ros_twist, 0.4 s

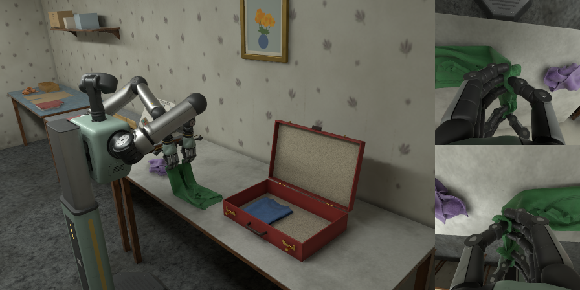R 492 -41 157, -6 13 -99, -1 -99 -13, 3, tips 0 -7 143, 23 4 145, 0 13 147, -23 4 145. L 379 -44 158, 6 13 -99, 1 99 13, 4, tips 0 9 143, 23 -7 145, 0 -13 147, -23 -6 145. Base. Camera -537 -1572 949, 59 72 -36, 76 -65 -6

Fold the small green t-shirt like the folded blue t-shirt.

right_twist: {linear: {x: 0.000, y: 0.009, z: 0.001}, angular: {x: -0.01, y: 0.00, z: 0.00}}
right_gripper: {position: 0.000}
right_thumb: {thumb_x: 0.000, thumb_y: 0.000, thumb_z: 0.000}
right_index: {index_x: 0.000, index_y: 0.000, index_z: 0.000}
right_middle: {middle_x: 0.000, middle_y: 0.000, middle_z: 0.000}
right_ring: {ring_x: 0.000, ring_y: 0.000, ring_z: 0.000}
left_twist: {linear: {x: 0.000, y: 0.008, z: 0.000}, angular: {x: -0.01, y: 0.00, z: 0.00}}
left_gripper: {position: 0.000}
left_thumb: {thumb_x: 0.000, thumb_y: 0.000, thumb_z: 0.000}
left_index: {index_x: 0.000, index_y: 0.000, index_z: 0.000}
left_middle: {middle_x: 0.000, middle_y: 0.000, middle_z: 0.000}
left_ring: {ring_x: 0.000, ring_y: 0.000, ring_z: 0.000}
cmd_vel: {linear: {x: 0.000, y: -0.036}, angular: {z: -0.001}}
